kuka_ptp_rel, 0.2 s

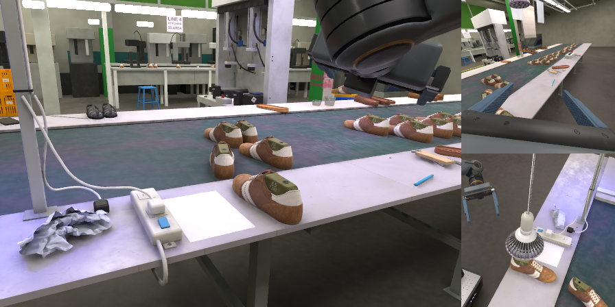R joints -45 -17 130 -72 91 -52, 474 15 320, 58 -77 -28, -82 -53 -22, 128. Torso joints 468. Camera 105 454 360, 85 -44 -30, -45 -89 3

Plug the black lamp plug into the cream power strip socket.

PTP_REL {A1 -0.64, A2 2.44, A3 -2.07, A4 1.31, A5 -4.14, A6 -3.55}
